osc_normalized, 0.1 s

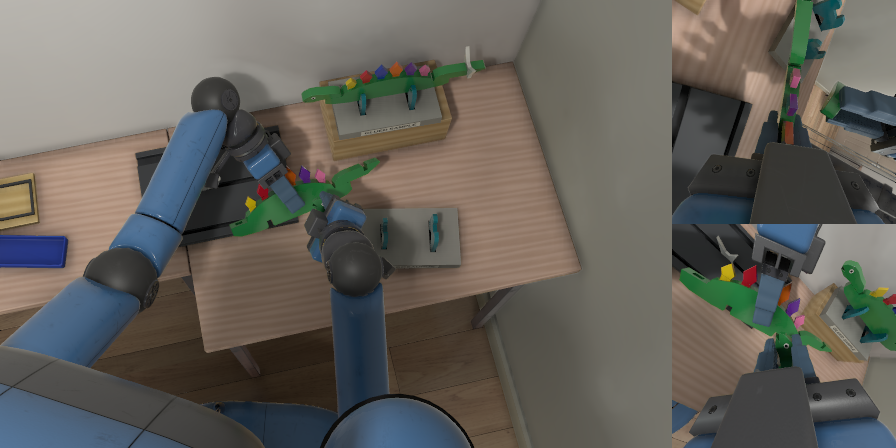R 499 -129 158, 65 23 -72, 74 -41 54, 23. L 526 -73 111, -43 -53 -73, -67 -36 65, 19. Base. Camera 79 -159 1336, 32 1 -95, 5 -100 1

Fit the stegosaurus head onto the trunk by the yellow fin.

[-0.023, 0.073, 0.011, -0.039, -0.040, 0.098, 1.00, 0.000, 0.000, 0.000, 0.000, 0.000, 0.000, 1.00, 0.000, 0.000, 0.000]
